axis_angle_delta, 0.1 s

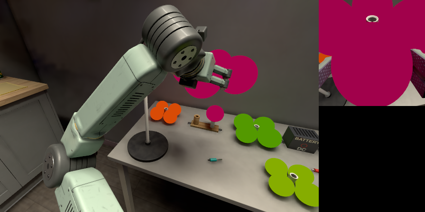R 676 61 439, 85 -16 -49, -18 -98 0, 113. Base. Head 21 30. Camera 240 33 585, 81 31 -50, 36 -93 0

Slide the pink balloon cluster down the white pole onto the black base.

position: -0.1 5.9 1.8; rotation: 0.00 0.00 1.00 3.0; gripper: 11.1
base: 0.0 0.0 0.0
head: -0.2 0.1
